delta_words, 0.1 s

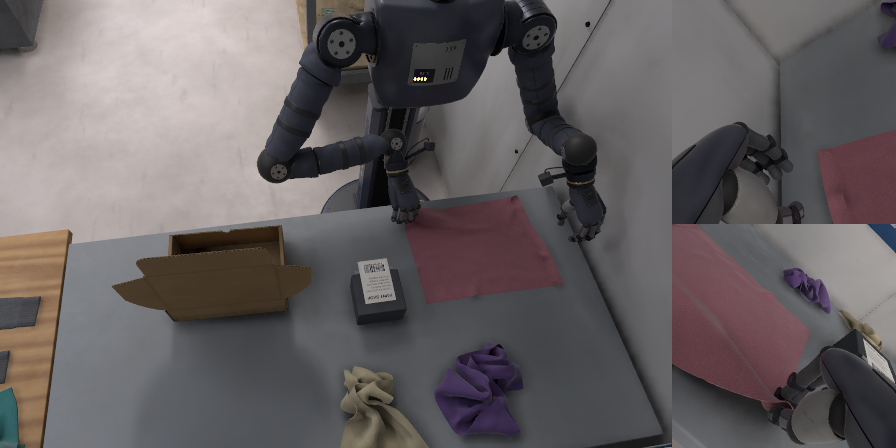R 230 1172 689, 5 99 -16, 31 -17 -94, 0, tips 17 42 124, 22 52 126, 7 47 125, -13 47 122, -27 49 109. L 612 1056 592, 1 100 0, -47 1 88, 31, tips 15 -24 124, 21 -70 126, 4 -70 125, -12 -70 121, -27 -72 109. Base. Camera 1196, 2 87 49, 100 -3 0

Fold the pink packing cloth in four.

R left 1 away 2t502531484i497480491m497491495r500500500l499501500 L down 1 tipaway 0 open 1t500500500i500500500m500500500l500500500 B500500500
